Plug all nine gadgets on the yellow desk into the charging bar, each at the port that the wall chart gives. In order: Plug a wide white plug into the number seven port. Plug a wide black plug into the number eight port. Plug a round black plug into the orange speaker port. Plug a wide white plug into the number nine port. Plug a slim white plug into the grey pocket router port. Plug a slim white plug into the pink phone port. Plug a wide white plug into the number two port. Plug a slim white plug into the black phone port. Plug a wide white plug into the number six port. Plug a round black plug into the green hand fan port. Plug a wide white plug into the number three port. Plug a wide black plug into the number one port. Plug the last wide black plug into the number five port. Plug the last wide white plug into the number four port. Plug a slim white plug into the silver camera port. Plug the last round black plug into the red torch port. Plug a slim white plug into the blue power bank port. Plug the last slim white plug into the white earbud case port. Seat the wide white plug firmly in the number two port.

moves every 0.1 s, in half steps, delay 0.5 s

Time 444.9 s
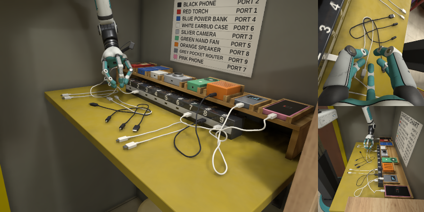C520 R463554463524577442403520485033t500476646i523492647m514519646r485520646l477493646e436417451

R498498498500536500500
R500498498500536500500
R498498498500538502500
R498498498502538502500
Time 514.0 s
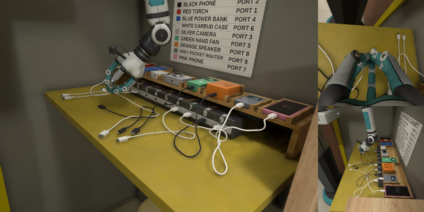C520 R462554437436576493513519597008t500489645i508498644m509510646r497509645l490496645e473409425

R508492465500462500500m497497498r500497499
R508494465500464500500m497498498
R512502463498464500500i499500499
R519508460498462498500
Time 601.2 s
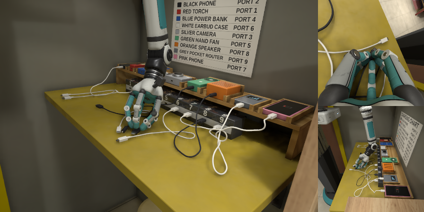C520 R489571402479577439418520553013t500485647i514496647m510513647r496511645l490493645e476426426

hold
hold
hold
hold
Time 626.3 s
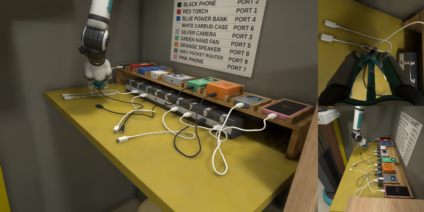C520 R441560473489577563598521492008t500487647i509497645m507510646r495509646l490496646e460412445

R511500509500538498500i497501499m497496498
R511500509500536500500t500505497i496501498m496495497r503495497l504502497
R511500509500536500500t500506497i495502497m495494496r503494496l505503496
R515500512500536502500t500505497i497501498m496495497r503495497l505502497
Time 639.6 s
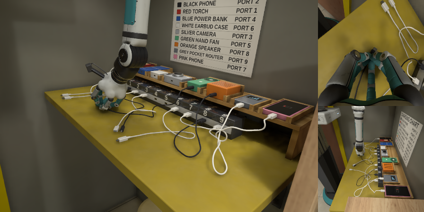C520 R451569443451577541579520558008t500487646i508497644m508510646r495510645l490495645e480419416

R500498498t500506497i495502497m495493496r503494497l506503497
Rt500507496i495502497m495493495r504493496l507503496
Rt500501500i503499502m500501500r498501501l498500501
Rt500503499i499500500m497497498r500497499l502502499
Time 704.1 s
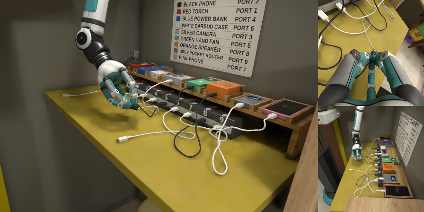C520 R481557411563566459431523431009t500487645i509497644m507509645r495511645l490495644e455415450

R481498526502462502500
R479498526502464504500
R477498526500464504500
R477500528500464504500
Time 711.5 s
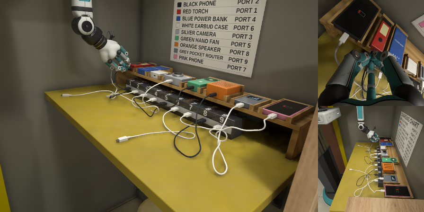C520 R463546503557567548545523414009t500488645i509497644m507510645r494511645l489495645e424402464

hold
hold
hold
R504496502
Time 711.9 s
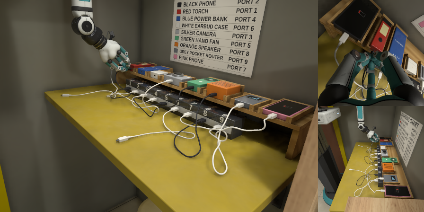C520 R463546503557567548545523414009t500488645i509497644m507510645r494511645l489495645e424402464

hold
R507494505i497501498m497496497
R509494507m497496498
R511494509m497496497r503494497l505503497
R513492512t500504498i496502498m497495497r504493496l507503497
R515492512m497495497
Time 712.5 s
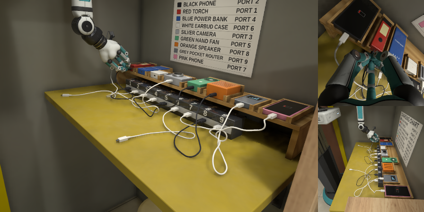C520 R464546503557567547545523414009t500488645i509497644m507510645r494511645l488495645e424402464

R515494514t500503499i498501499m498496498r504494497l506502497
R511496509
hold
Ri497501499l507502497
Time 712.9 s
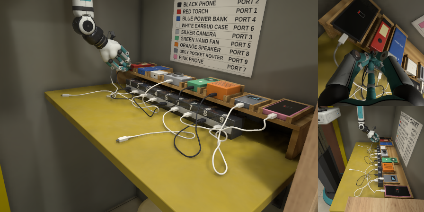C520 R464545504557567547545523413009t500488645i509497644m506510645r492511646l487495645e425402463

hold
R509496507
R504496502i497501498
R500496500
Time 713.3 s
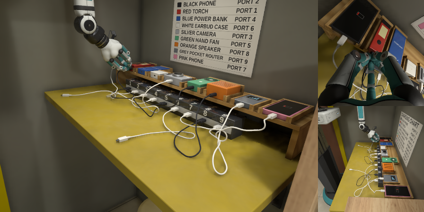C520 R465545505557567547545523413009t500488645i509497644m506510645r492511646l486495646e426402463

R498498498t500501499i499500499m499497499r503495497l505502498
Rt500498500i503499501m501501500r500499499l501501499
R498496498t500494501i508497502m504505501r497503500l496500500
R496494496t500496501i506498502m503503501r497502501l497500501
R493494491500500500500t500495501i507498502m504505501r495505501l493499501
R489490489498500504500t500498500i503499501m502502501r497503501l496500501
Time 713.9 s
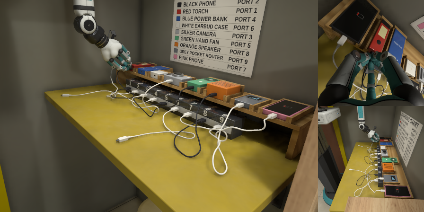C520 R465545504557567547545523414008t500488645i509497644m506510645r493511646l487495646e425402463

R483482486495500507500t500495500i506498500m503505500r497505500l495499500
R478476479491500511500t500498500i502499500m501501500r499501500l499500500
R475466475491500511500t500496500i505499500m503504500r498503500l496498500
R475460473491500511500t500496500i504499500r498503500
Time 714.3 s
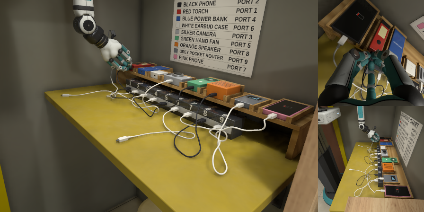C520 R464544504558566548545523414016t500484646i515495646m509513646r491513646l485495646e425401463

R480474480493494507500
R487494488498488504500l498499500
R487506488500478502500m501501500l499500500
R483508486500468500500
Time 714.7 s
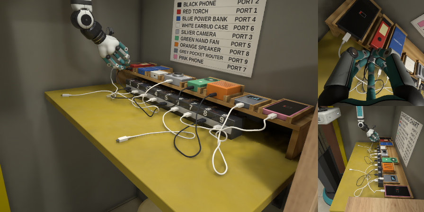C520 R460540501553572544544521413025t500479646i519494646m512516646r488517646l481494646e422392460

R479508486500464500500
R478510483500462500500
R478510483500462500500
R480508484500464500500
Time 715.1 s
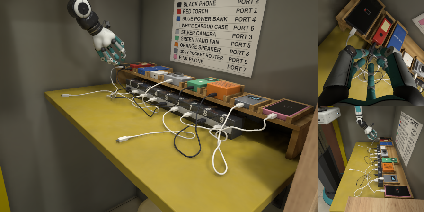C520 R456537498547576545548520415032t500476646i523493646m514519646r486520646l477492646e423388457

R479508486500464500500
R479510486502462500500
R480506484502462502500
R480502484500462502500
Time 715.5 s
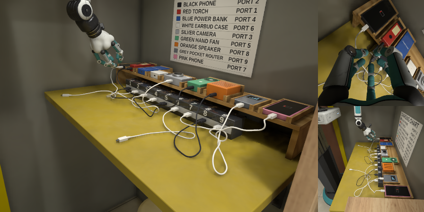C520 R451539495533576555570519431033t500476646i523493646m514520646r486520646l477493646e429390456

R480500484500462500500
R479500486500462500500
R479500486500462500500
R479498486500464500500
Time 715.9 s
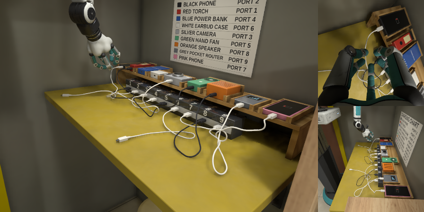C520 R446542493517576563586519454033t500476646i523493646m515520646r486520646l477493646e437392453

R479498486500464502500
R479498488500462502500
R479498488500462500500
R479498486500464500500
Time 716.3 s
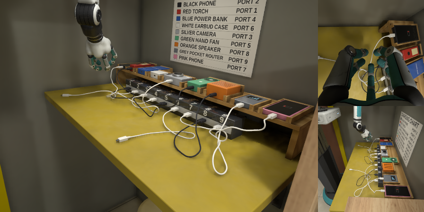C520 R441542490498576565596519480033t500476646i523493646m515520646r486520646l477493646e443392449

R479498486500464500500
R477498487500462500500
R477498487500462500500
R479500488500464502500
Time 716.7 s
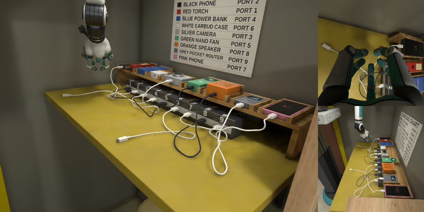C520 R435542487480576561598519508033t500476646i523493646m515520646r486520646l477493646e447392447

R479500488500464502500
R479498486500462500500
R477498487500462500500
R477498487498462500500
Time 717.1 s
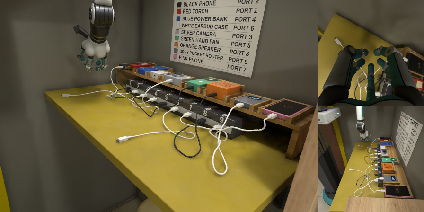C520 R430542485464577553592519535033t500476646i523493646m515520646r486520646l477493646e448392446

R477498487498462500500
R477500489500464500500
R477508487500464500500
R477518487500462500500
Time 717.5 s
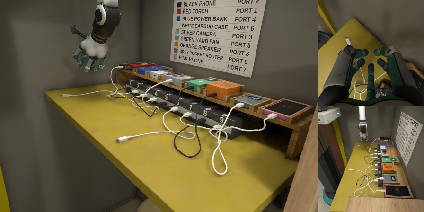C520 R425542482450577541578519560033t500476646i523493646m515520646r486520646l477493646e448393446

R477532487500462500500
R477542487500464500500
R477546487500464500500
R477548489500464500500
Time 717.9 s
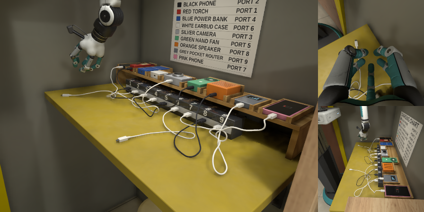C520 R420543479441577525558519579033t500476646i523493646m515520646r486520646l477493646e445395449

R477548489500464500500
R479546488500466500500
R483534490500474500500
R489522493500482498500
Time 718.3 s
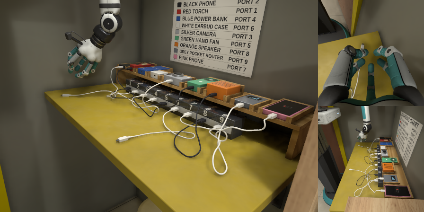C520 R415551477436577507533519592033t500476646i523493646m515520646r486520646l477493646e443404456

R494510495
R498502498500498500500
R500498498
hold
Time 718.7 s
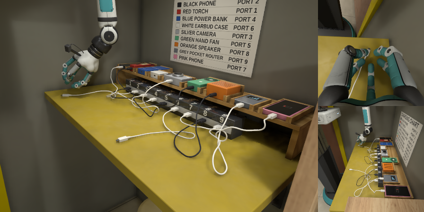C520 R410561474437577490508520598033t500476646i523493646m515520646r486520646l477493646e439414461

hold
R494504497
R490512497
R488520497
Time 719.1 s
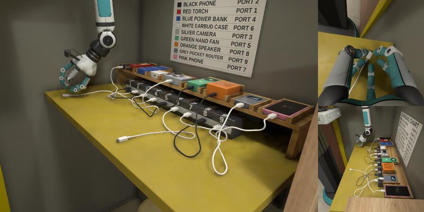C520 R409564474438577486502520598033t500476646i523493646m515520646r486520646l477493646e438416462

R490522499
R494518497
R498512498t500501500i499500500m499499500r501499500l501500500
R508512501t500505500i496501500m497496500r503496500l505501500
R514516500t500508500i492502500m495494500r505493500l508503500
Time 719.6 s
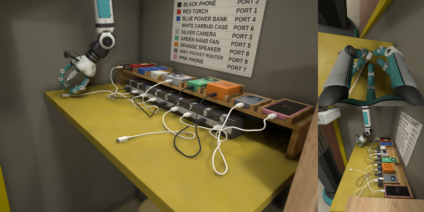C520 R408566474438577486502520598033t500476646i523493646m515520646r486520646l477493646e437418463

R512514499t500510500i490503500m494492500r504492501l508504501
R504508498t500502499i496501498m498497498r498498500l499503500
R500506498t500506497i492503496m495493496r500494498l503505498
Rt500504498i495502497m496495497r499496499l501504499
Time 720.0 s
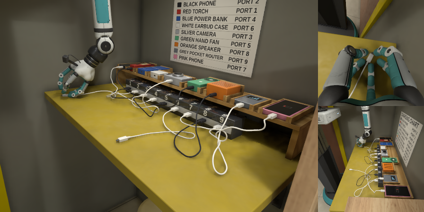C520 R407569474438577486502520598031t500476646i523493646m514519646r487519646l478492646e437422464

R500504496t500507498i493502498m494493497r500494499l504505499
R500504496t500503499i497501499m496497498r499497500l501503500
Rt500505498i496502499m495495497r500496499l502504499
Ri496502498r500495498l503504498
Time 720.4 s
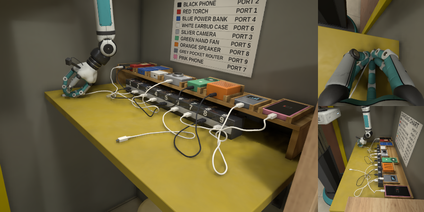C520 R409572474438577486502520598014t500484646i514495645m510513646r496511644l490493644e438424463

hold
Rt500504498i498501499m497496498r499496499l501503499
hold
hold
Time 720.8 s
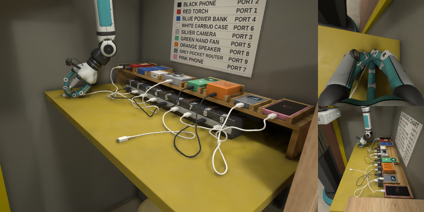C520 R409572474438577486502520598009t500486646i510496644m509510645r497509644l492494643e438424463

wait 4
R498500498
R498494496
R498488496
R500482498500500502500t500504498l503503499
R500480498t500505498i497502498m496495497r501495498l505503498
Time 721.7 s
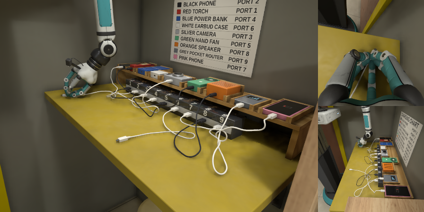C520 R409572474438577486502520598007t500486646i509496644m507509645r497509643l492494643e438424463

R500482496
R498482496i496502498r502494497l506503497
R498480498t500505497
R498486498
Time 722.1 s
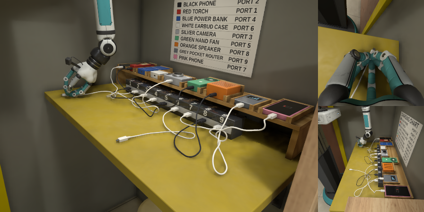C520 R409570474437577486502520598007t500487646i509496644m507509645r496509644l490495644e438422463

Rt500500501i503499503m500501502r496502502l496500502
Rt500499501i504499502m500501501r497501501l497500501
Rt500503499i498501499m497497498r501496499l503502499
Rt500507496i493503495m494492494r505492495l509503495
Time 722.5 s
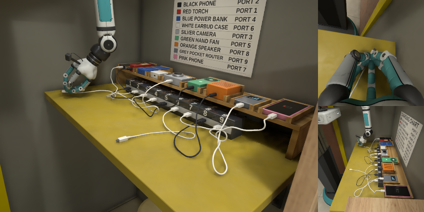C520 R409566474437577486502520598008t500487646i509497644m508509645r495510645l490496645e438419463

Rt500507496
hold
Rt500501501i501500502m499500501r500500502l499500502
Rt500501500i500500501m499499500r500499500l501501500
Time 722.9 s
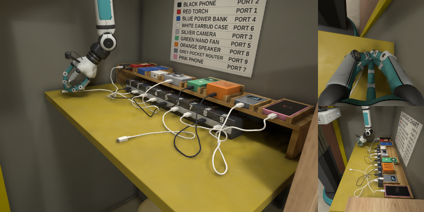C520 R409566474437576486502520598010t500486647i511496646m508510647r493510646l488496646e438418463

Rt500502499i499501500m498497499r501498499l502501499
Rt500502500i500500501m499499500r500499500l501500500
Rt500503499i498501499m497497498r502497499l503501499
Rt500504498i497501498m497496497r503496498l504501498
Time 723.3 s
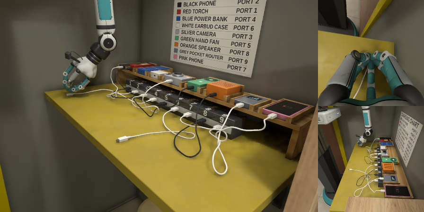C520 R409566474437576486502520598007t500488646i510497645m507509646r494509646l490496645e438418463

Rt500502498i499500498m498498497r501498498l502501498
R500496498t500500499i501500500m500500499r499500499l499500499
R502494500500498500500t500495500i506498501m503504500r496505500l494498500
R506492503500496500500t500498500i503499501m501502500r498503500l497499500
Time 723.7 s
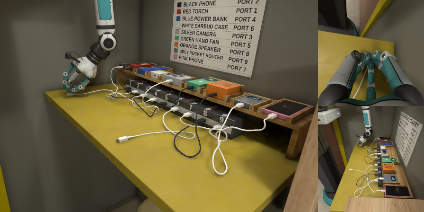C520 R409566474437576486502520598007t500488647i510497646m507509647r494509647l490496646e438418463

R507492507500494500500t500495500i506498501m503504500r497505500l495498501
R507492507500494500500t500498500i503499501m501502501r498502501l497499501
R507492507500494500500t500495500i505498500m503504500r497504500l495498500
R507494507502494498500t500498500i502499500m501502500r499502500l498500500
R507494505502494498500t500495500i505499500m503504500r497504500l495499500
R506494503500496500500t500495500i505498500m504505500r497505500l494498500
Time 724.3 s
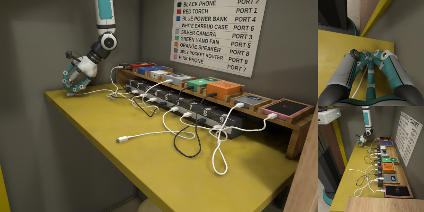C520 R410565475437576484500520598014t500485647i514495646m509512646r491512646l486495646e438418463

R502496500
Ri503499500
hold
hold
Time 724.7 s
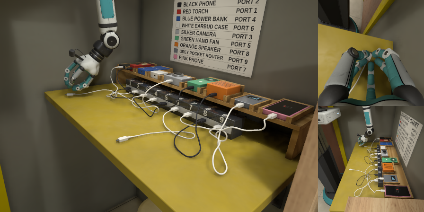C520 R411564477439577482495519598022t500481647i518494646m511515646r489515646l482494646e437417463

R496504498
R492508497500498500500
R490514499
R490518499500498500500
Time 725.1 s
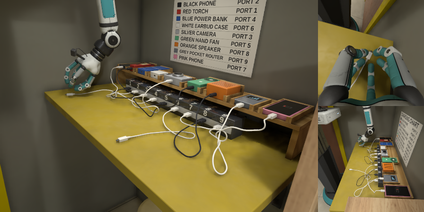C520 R412563478439577481494520598033t500476647i523492646m514520646r486520646l477492646e437417463

R492520497
R494516495
R498510496
R502508498t500502500i499501500m499499500r500499500l501500500
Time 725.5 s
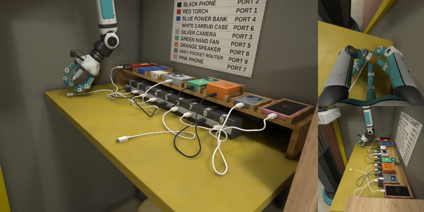C520 R410565478439577480493520598033t500476647i523492646m515520646r486520646l476492646e436419464

R508510501t500505500i495502500m497497500r502496500l504502500
R514516502t500508500i492503500m495494500r503494501l506503501
R510514501t500508500i490503500m494492500r503492501l507505501
R504510498t500505500i495501500m497496500r498498502l499503502
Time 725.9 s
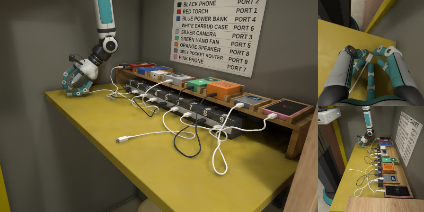C520 R409569478439577480493520598033t500476647i523492646m515520646r486520646l476492646e436423465

R500508498t500504500i495501500m497496500r498497502l499504502
Rt500502499i497501498m498497498r496499501l497503501
R498506498t500504498i495502497m496496497r498497500l499504500
Rt500504498i495502497m496496497l500504500
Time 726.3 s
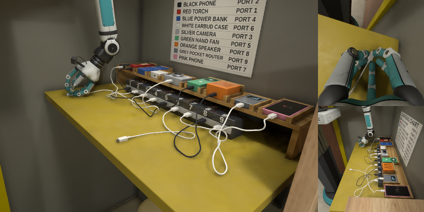C520 R411571478439577480493520598017t500483647i517495647m511515647r495513644l488492644e437426464

R498506498
Rt500507497i494502497m494494496r500495498l503505499
Ri494502497m494493496
hold
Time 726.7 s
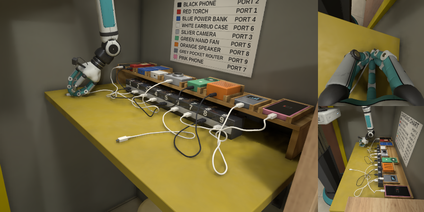C520 R412572478439577480493520598011t500485647i511496645m510511646r497510644l491493644e437426464

Rt500505497i497501498m496496497r499496499l501504499
hold
hold
hold
R498500498
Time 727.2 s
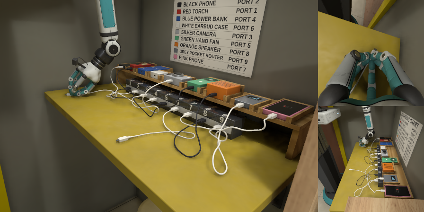C520 R412572478439577480493520598007t500487647i508497644m507510645r497509643l492494643e437426464

R498496498
R498490498
R500484498
R500480496i498501499m498497498r499497499l502503499
R498480496t500502499i500500501m499498499r498499500l500502500
R498480498
R498480498i499500500r500498499l501502499
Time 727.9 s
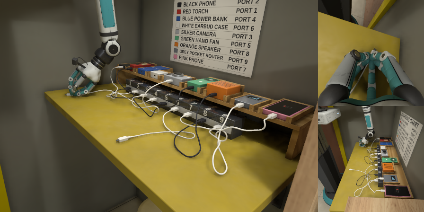C520 R412572478439577480493520598007t500487646i508497644m506510645r497509644l491495644e437425464

R498488496t500503499i498501499m497496498r501496499l503502499
Rt500504498i497501498r502496498l504502498
Rt500505498i496501498m496495497r503495497l505503497
Rt500506497i495502497m496494496r503494496l506503496
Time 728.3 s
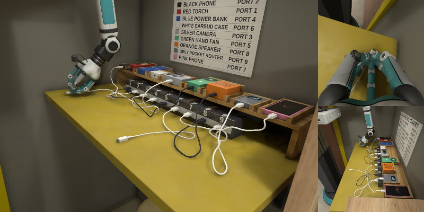C520 R412568478439577480493520598009t500488646i509497644m508510645r494510645l489495645e437421464

Rm495494496l506503496
hold
hold
Rt500500501i503499503m501500502r497502502l496500502
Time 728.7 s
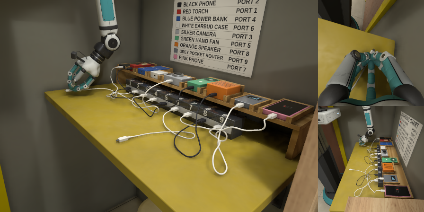C520 R411566478439577480493520598009t500488646i508497644m507510646r494510645l489495645e437420464

Rt500499500i504499502m501501501r498501501l497500501
Rt500503498i498500499m498497498r501497499l503502499
Rt500508496i492502495m494492494r505492495l509503495
hold
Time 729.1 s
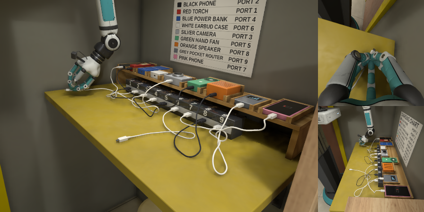C520 R411566478439577480493520598007t500488646i508498644m507510645r495509645l489495645e437420464

Rt500506497
Rt500499501i503499502m501501501r498502502l497499502
R500496498502498500500t500495501i507497502m503503501r496505502l495499502
R502496498502494500500t500492501i510496502m504505501r495507502l492498502
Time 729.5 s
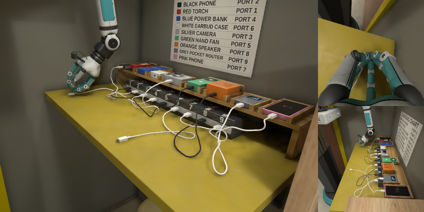C520 R411566478439577480493520598009t500488646i509497645m508511646r493509646l488496645e437420464

R506496499500494500500t500498499i505498501m501501500r498503500l498500500
R508496499500494500500t500496500i505498501m502503500r497504500l496499500
R506496497500494500500t500495500i506498500m503505500r496505500l495498500
R502496496500496500500t500492500i507498500m505506500r495506500l493497500
hold
